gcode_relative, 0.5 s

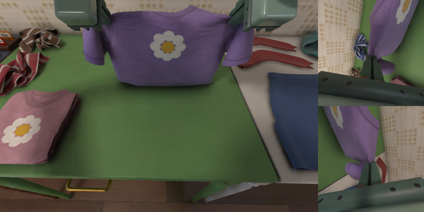R 576 -159 1027, 71 -1 -71, 71 0 71, 4. L 577 114 1028, 71 -1 -71, -71 0 -71, 3. Base. Head 0 52. Camera 243 0 1155, 61 0 -79, 0 -100 0

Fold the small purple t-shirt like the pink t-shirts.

T1 G91 G1 X0.1 Y0.5 Z-0.6 A0.0 B0.0 C0.0 S2.9
T2 G91 G1 X1.3 Y-0.1 Z0.4 A0.0 B0.0 C0.0 S2.1
